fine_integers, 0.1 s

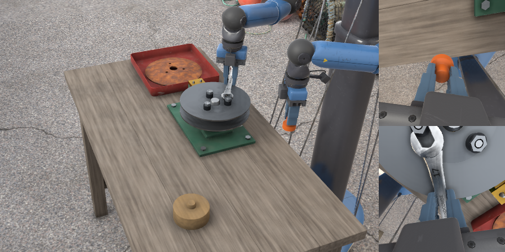R 300 -106 145, 0 0 -100, 83 -56 0, 17. L 228 163 142, 0 0 -100, -35 -94 0, 22. Base. Camera 980 1178 994, -31 -75 -58, -93 38 1
30005,-10571,14493,27776,14666,-36,1719,22825,16324,14234,30910,-5528,-26,2194,0,0,0

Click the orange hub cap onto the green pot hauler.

29853,-11084,14571,27773,14648,-33,0,22826,16355,14232,30907,-5528,-26,32,-7,-1,-1
